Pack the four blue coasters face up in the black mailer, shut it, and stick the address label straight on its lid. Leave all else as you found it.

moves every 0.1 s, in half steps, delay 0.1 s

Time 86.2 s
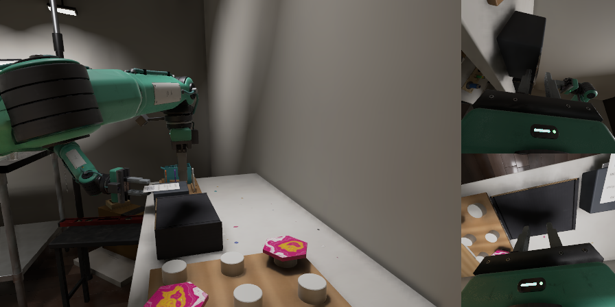C509 R468547435500600500477500597036e443496345 L431565484596504474504400499028e315530558

L498498499500500500472
hold
hold
hold
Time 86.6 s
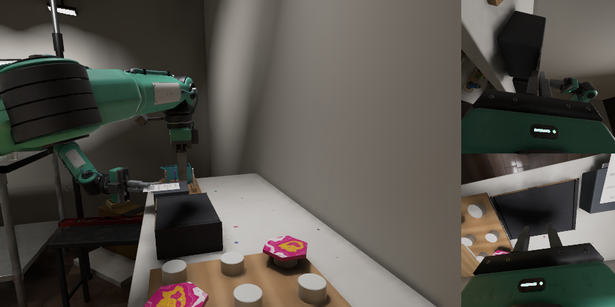C509 R468547435500600500477500597036e443496345 L431565484596504474503400499005e315530558

L499494497
L495474497
L493450496502500501500
L502442479504500502500
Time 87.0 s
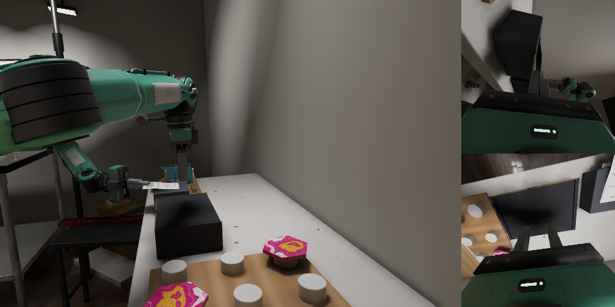C509 R468547435500600500477500597036e443496345 L431562484596504474504400499000e315529558

L517448453
L535470430501500503500
L544488417
L548496412e628524476
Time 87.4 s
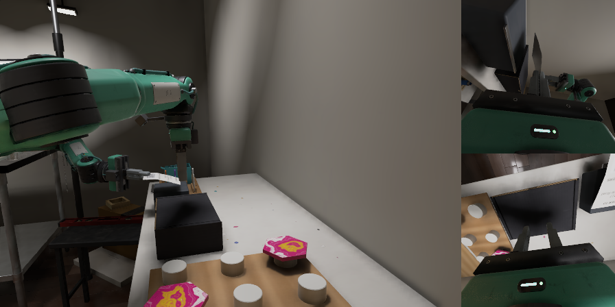C509 R468547435500600500477500597036e443496345 L436553473596506474505400498000e323529558

L549498410
L547498410
L546498411499498502500
L546496411e615512443
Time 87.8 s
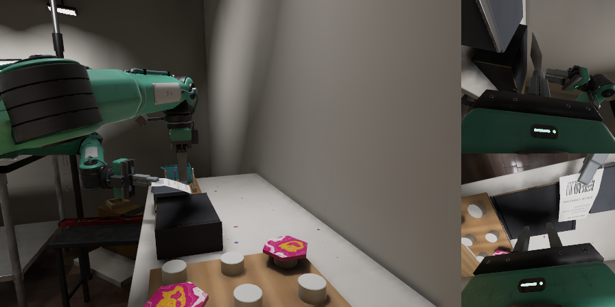C509 R468547435500600500477500597036e443496345 L448553454596506474506400498000e350535551

L546496411502500501500
L540496424
L531498442
L514498467
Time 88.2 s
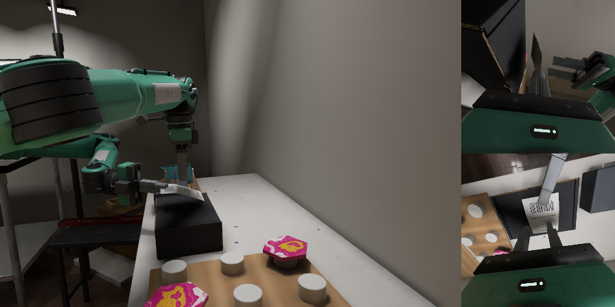C509 R468547435500600500477500597036e443496345 L458553436596507474506400498000e373538538

L502498487
hold
hold
R512518499 L497520501500500504500
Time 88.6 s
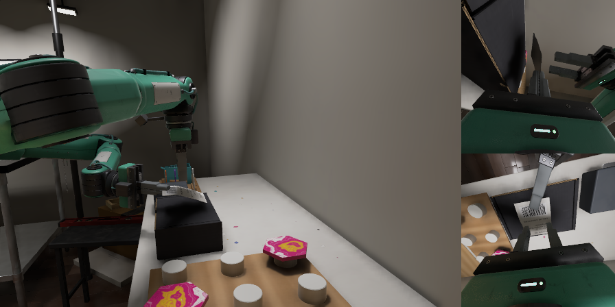C509 R468547435500600500477500597036e443496345 L459553434596507474506400498000e377539535

R526540502e503520513 L496540503503500508500
R535556506 L496546503503500508500
R538560508 L497538501503500508500e501504498
R527556504 L498520499
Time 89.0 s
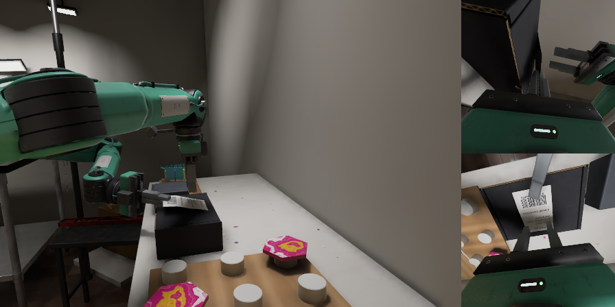C509 R473554436500600500477500597036e443500348 L459560434596511475511401497000e376541535

R514544498
R505534498
R501526498
R498514499
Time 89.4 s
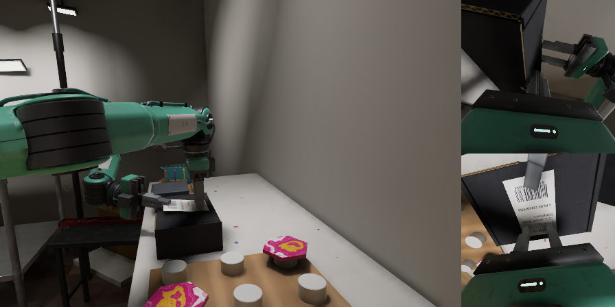C509 R477566437500600500477500597036e444506350 L459563434596514475513401496000e377541535

hold
hold
L498498499500500500510
hold
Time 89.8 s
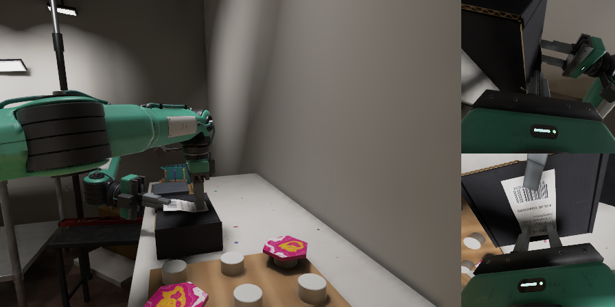C509 R477567437500600500477500597036e444507350 L459563434596513475513401497000e377541535

hold
hold
hold
hold
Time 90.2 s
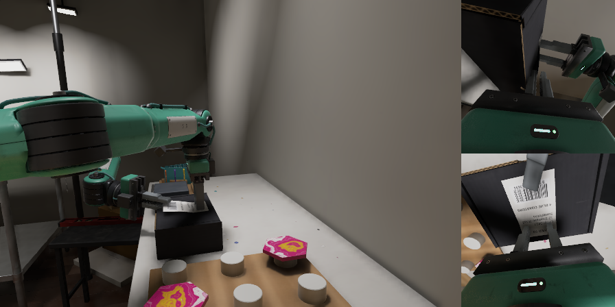C509 R477567437500600500477500597036e444507349 L459563434596513474513401497010e377541535

L491498500
L479498503
R496498498 L465496507
R496490498 L462496510
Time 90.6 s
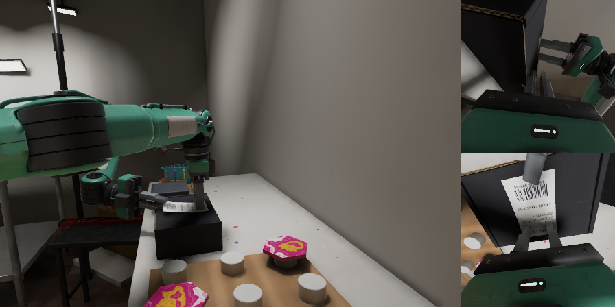C509 R477567437500600500477500597036e444507350 L456562435596514474513401496010e376542536

R480486495 L460494509
R453488488e501488476 L460492509
R447500485e501492471 L468492506
R465512489
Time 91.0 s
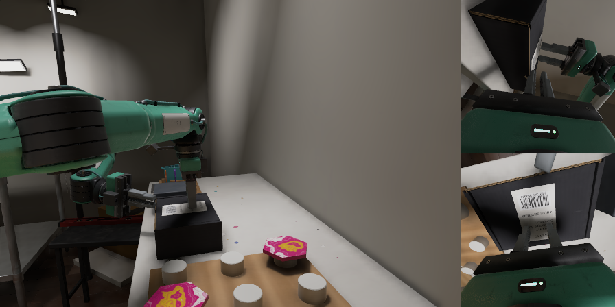C509 R471565436500600500477500597036e444506347 L447561437596514475513401496010e370542539

R485516495
hold
R497498496
R496490496
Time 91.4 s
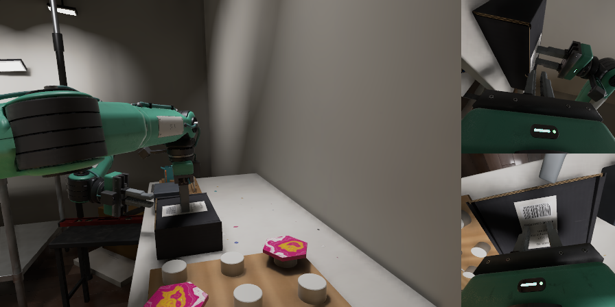C509 R468567435501600500477500597036e445506345 L447561438596514475513401496010e370542540

R480486495
R454488488
R446500487
R465514489
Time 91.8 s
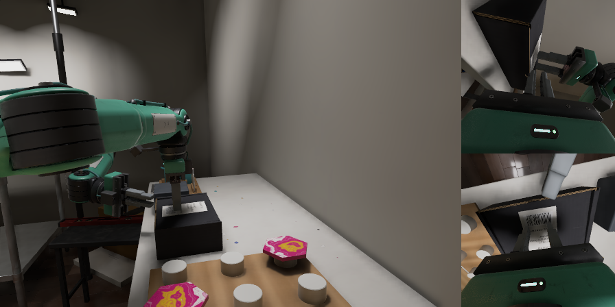C509 R462565433500600500477500597036e445505342 L447561438596514475513401496010e370542540

R485516495
R495508497
R496498498
R496484498e498488504
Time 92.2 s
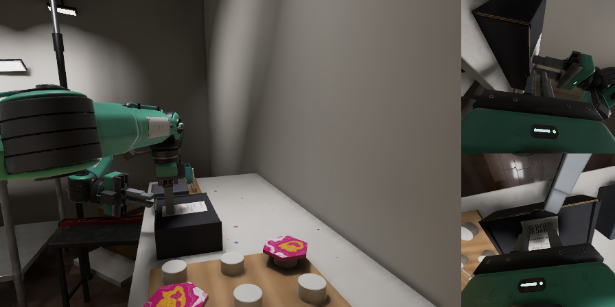C509 R459567433501600500477500597036e445506340 L447561438596514475513401496010e370542540

R498478499
R498484499
hold
hold
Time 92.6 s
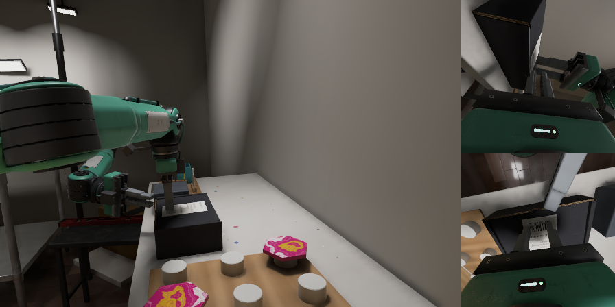C509 R459565433500600500477500597036e444503340 L447561438596514475513401496010e370542540

R499470497500500500540 L494486526504500511540
R500440496500500500540 L487474554506500523540e463422539
R504418482500500500538 L484462564511500532540e456394543
R512414462 L488456561513500540529
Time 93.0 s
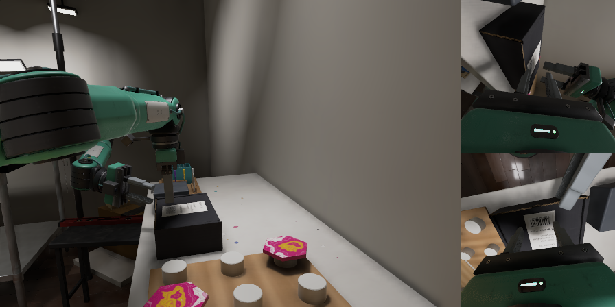C509 R459556432500600500477500597074e444500340 L445558446594525475525403493042e365534544

R521418444 L492454552512500544500
R525426436 L494454544512500544500
R524436443e490470462 L493456541512500544500
R517452457 L493462537510500538500
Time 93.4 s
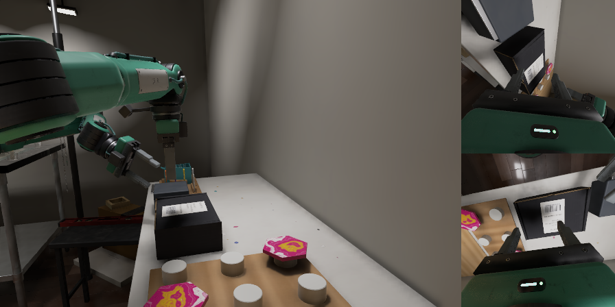C509 R464539420500600500477500597080e442493331 L444547457581555479553417485060e356510550

R507472477 L494478521505500522500
hold
L498500499
hold
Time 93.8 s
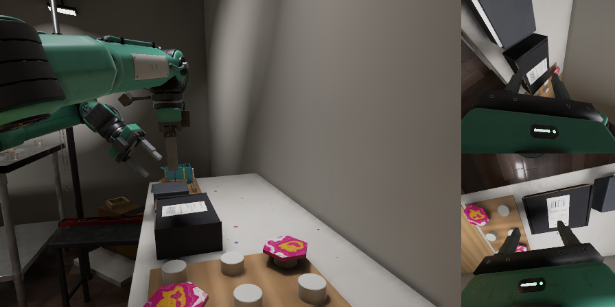C509 R466534416500600500477500597080e441490327 L443544462572567481564425483060e353501550

hold
R497498496
hold
R497498496 L498500495
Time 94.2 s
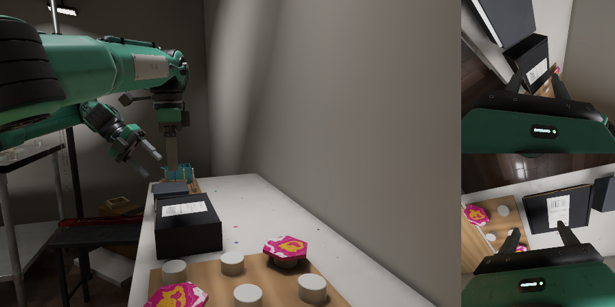C509 R466534416500600500477500597080e441490327 L443544461572567481564425483060e353501550

hold
R499498497
hold
L498498499
hold
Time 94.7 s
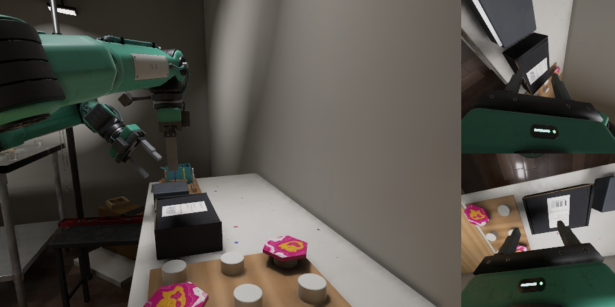C509 R466534416500600500477500597080e441490327 L443544461572567481564425483060e354501550

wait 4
L499498497502500501500
hold
hold
hold
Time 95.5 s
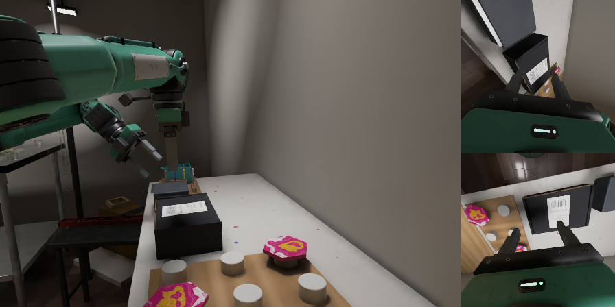C509 R466534416500600500477500597080e441490327 L443544461572567481565426482060e354500549

hold
hold
hold
hold
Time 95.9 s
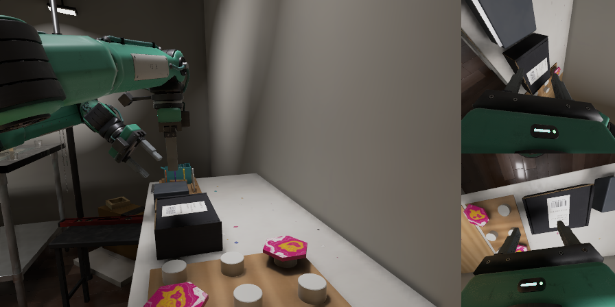C509 R466534416500600500477500597080e441490327 L443544461572567481565426482060e354500549

done
